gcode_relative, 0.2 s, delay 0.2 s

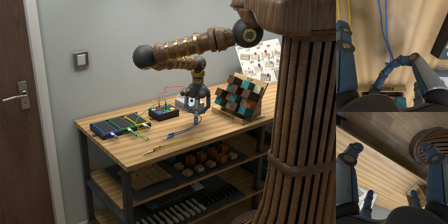R 411 -496 283, 0 0 -100, 0 100 0, 195, tips 0 -110 179, 109 0 179, 0 109 179, -109 0 179. L 482 266 63, 0 0 -100, 48 88 0, 0, tips 0 8 165, 135 0 167, 0 -8 165, -127 0 171. Base. Camera -1331 1165 938, 85 -34 -39, -38 -93 -1

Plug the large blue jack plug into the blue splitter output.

T1 G91 G1 X0.0 Y-0.3 Z-0.1
T2 G91 G1 X8.4 Y-12.4 Z-12.0
